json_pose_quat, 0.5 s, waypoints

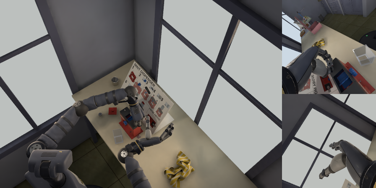R 546 -203 553, 89 39 23, 40 -92 0, 96, tips 15 -12 123, 21 106 124, 4 106 125, -13 107 122, -28 104 102. L 602 13 173, 0 0 -100, 39 92 0, 18, tips 13 -29 124, 23 -63 125, 6 -63 125, -10 -43 56, -22 -42 51. Base. Camera 68 -523 1686, 40 36 -84, 67 -74 0
{"right": {"position": [0.546, -0.203, 0.553], "rotation": [0.162, -0.609, -0.126, -0.766], "gripper": 0.096, "thumb": [0.015, -0.012, 0.123], "index": [0.021, 0.106, 0.124], "middle": [0.004, 0.106, 0.125], "ring": [-0.013, 0.107, 0.122], "little": [-0.028, 0.104, 0.102]}, "left": {"position": [0.602, 0.013, 0.173], "rotation": [0.001, -0.201, -0.980, 0.002], "gripper": 0.018, "thumb": [0.013, -0.029, 0.124], "index": [0.023, -0.063, 0.125], "middle": [0.006, -0.063, 0.125], "ring": [-0.010, -0.043, 0.056], "little": [-0.022, -0.042, 0.051]}, "base": [0.000, 0.000, 0.000]}

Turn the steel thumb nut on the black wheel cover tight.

{"right": {"position": [0.544, -0.203, 0.553]}, "left": {"position": [0.601, 0.013, 0.174], "rotation": [0.001, 0.047, -0.999, -0.001], "gripper": 0.028, "thumb": [0.014, -0.025, 0.123], "index": [0.023, -0.070, 0.125], "middle": [0.005, -0.068, 0.125], "ring": [-0.011, -0.043, 0.056]}}
